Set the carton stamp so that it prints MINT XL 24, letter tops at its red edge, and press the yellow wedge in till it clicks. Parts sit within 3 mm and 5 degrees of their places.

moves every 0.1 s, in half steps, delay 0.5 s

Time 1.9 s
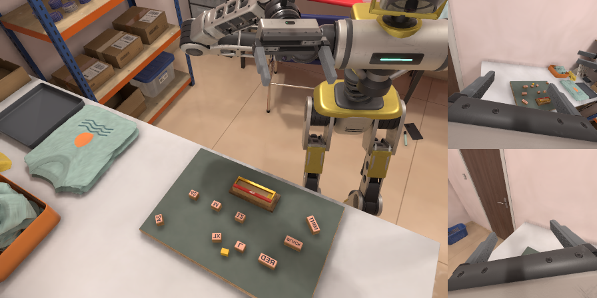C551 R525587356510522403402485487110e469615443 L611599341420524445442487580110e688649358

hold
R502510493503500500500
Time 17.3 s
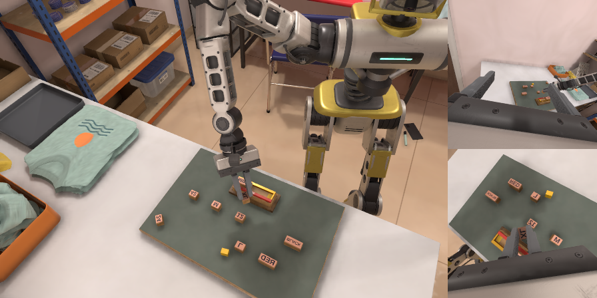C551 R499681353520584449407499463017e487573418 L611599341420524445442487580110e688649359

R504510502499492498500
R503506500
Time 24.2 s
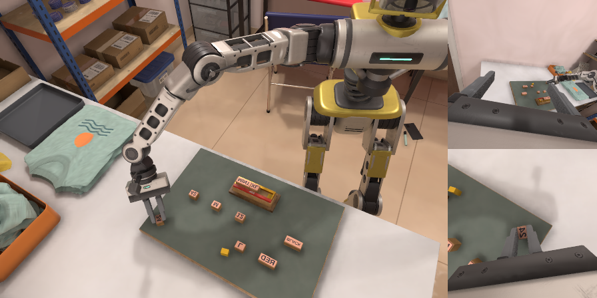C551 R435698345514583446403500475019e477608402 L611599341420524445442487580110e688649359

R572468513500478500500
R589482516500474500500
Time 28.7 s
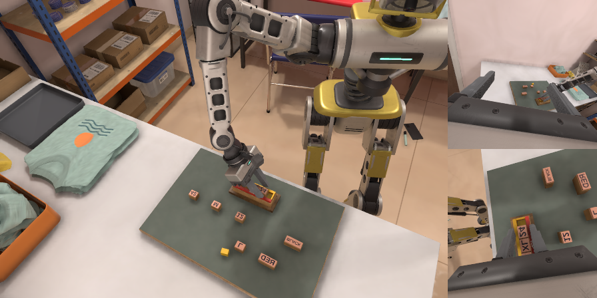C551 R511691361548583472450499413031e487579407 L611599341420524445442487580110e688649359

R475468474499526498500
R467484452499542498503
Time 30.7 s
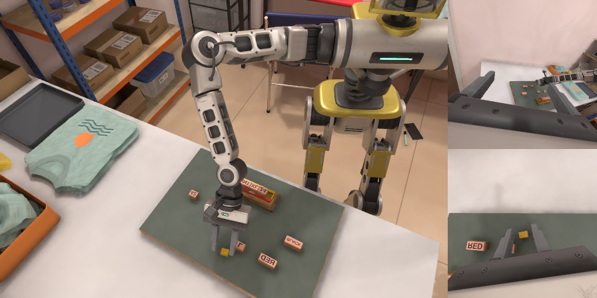C551 R481694319483579441404500528037e478602404 L611599341420524445442487580110e688649359

R500514500498502501500
R502518499
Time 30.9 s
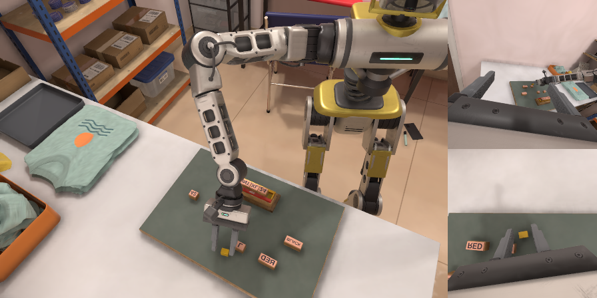C551 R481694319483579441404500528037e478602404 L611599341420524445442487580110e688649359

R502516499
R502508499
hold
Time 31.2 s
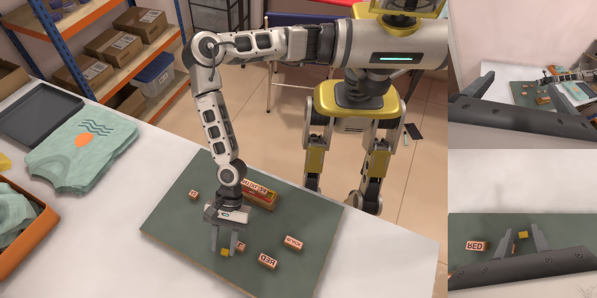C551 R482694319483579441404500528037e477602404 L611599341420524445442487580110e688649359

hold
R498500501500500500463
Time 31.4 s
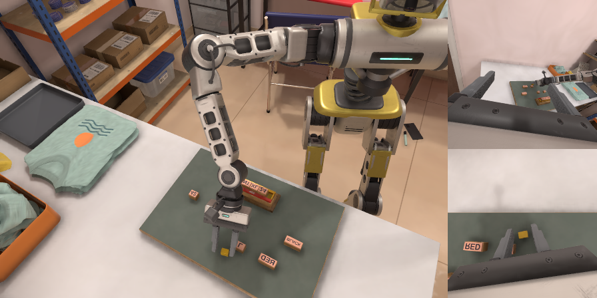C551 R482696319482579441404500529037e477604403 L611599341420524445442487580110e688649359

hold
R500500500
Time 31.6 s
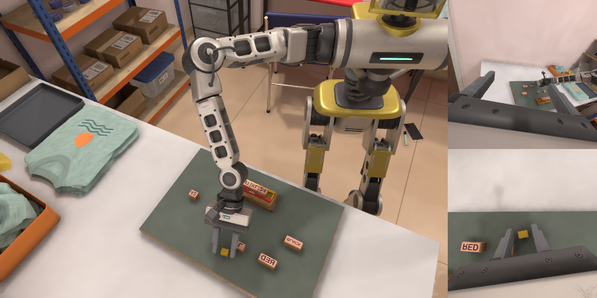C551 R482698319482579441404500529037e477605403 L611599341420524445442487580110e688649359

hold
hold
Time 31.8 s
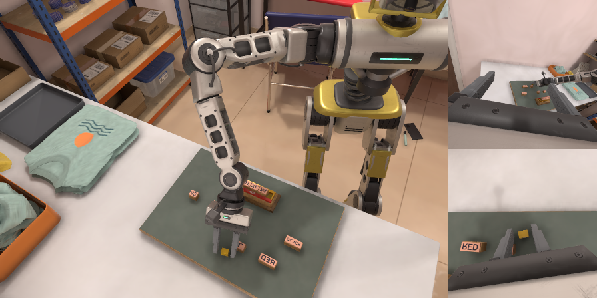C551 R482698319482579441404500529037e477605403 L611599341420524445442487580110e688649359

hold
R500490500
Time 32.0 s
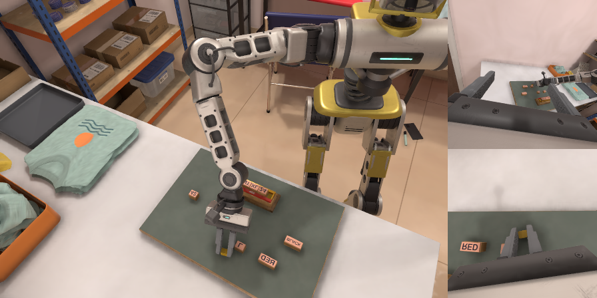C551 R482698319482579441404500529019e477605403 L611599341420524445442487580110e688649359

R500476500
R502458503500496500500
R510446510500490500500
R524446525500474500500e499454538
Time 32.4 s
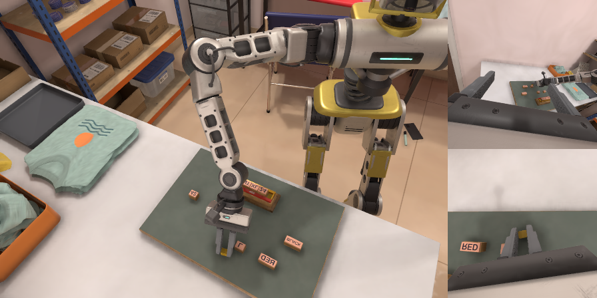C551 R482698319482579441404500529019e477605403 L611599341420524445442487580110e688649359

R537456540500458500500e504444545
R553472558500440500500e518430531
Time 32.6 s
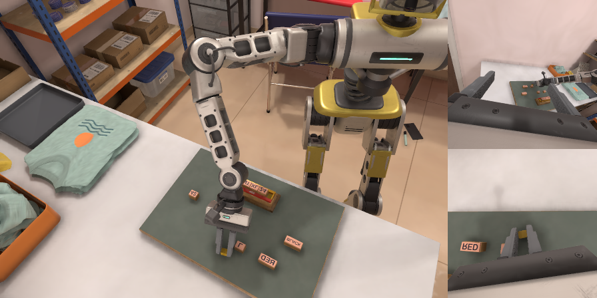C551 R482697319482579441404500529019e477605403 L611599341420524445442487580110e688649359

R565486574500424500500
R570490583500418500500
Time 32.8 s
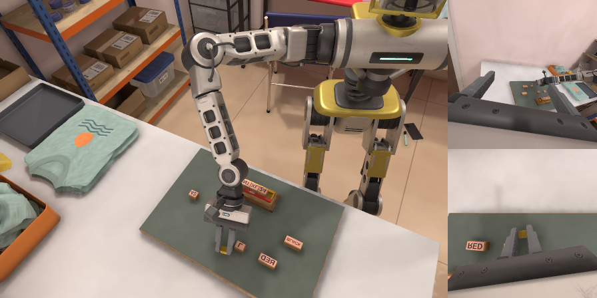C551 R482693320483579441404500527019e477602405 L611599341420524445442487580110e688649359

R569494588502416499500
R569498588502416499500
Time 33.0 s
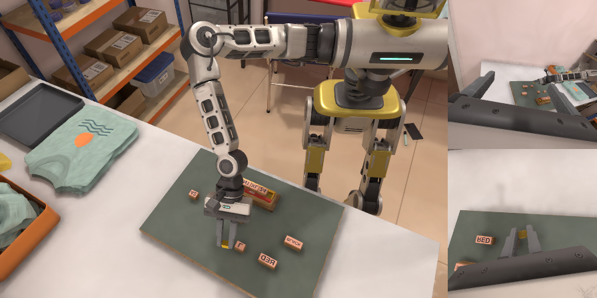C551 R484686322488579439402500519019e477597409 L611599341420524445442487580110e688649359

R566500585502420499500e526476485
R555504574503434500500
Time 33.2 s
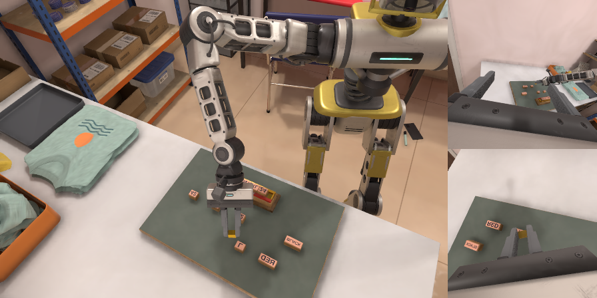C551 R490683328502579438400500497019e478590413 L611599341420524445442487580110e688649359

R540508557503450500500
R524512535502470499500
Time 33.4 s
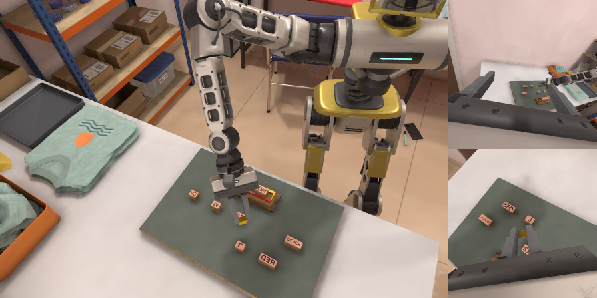C551 R497682337520578441405499467019e483581413 L611599341420524445442487580110e688649359

R509510516500486500500
R504506505500494500500
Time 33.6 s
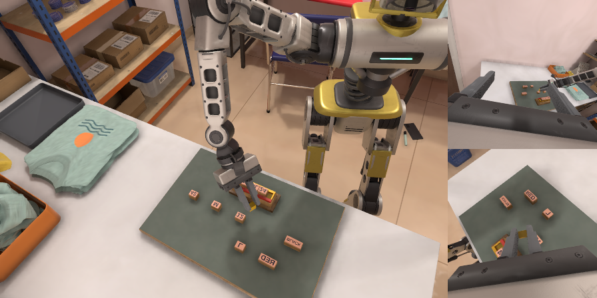C551 R504681346537578450420499440019e488576411 L611599341420524445442487580110e688649359

hold
hold
